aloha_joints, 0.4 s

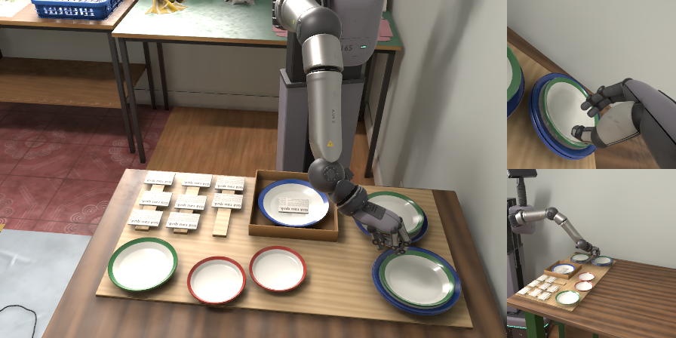R joints 107 2 -5 66 -90 46 54, 639 -72 87, 19 24 -95, 58 75 31, 22, tips 12 21 105, 20 56 106, 5 57 105, -8 34 56. Torso joints 743. Base. Camera 1228 -450 796, -77 13 -62, 16 99 1
[1.865, 0.030, -0.085, 1.144, -1.569, 0.795, 0.941, 0.28, 0.012, 0.021, 0.105, 0.020, 0.056, 0.106, 0.005, 0.057, 0.105, -0.008, 0.034, 0.056, 0.743, 0.000, 0.000, 0.000]

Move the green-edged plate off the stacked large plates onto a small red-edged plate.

[1.771, 0.029, -0.087, 1.038, -1.569, 0.794, 0.956, 0.28, 0.012, 0.022, 0.105, 0.020, 0.056, 0.106, 0.005, 0.057, 0.105, -0.008, 0.034, 0.056, 0.743, 0.000, 0.000, 0.000]
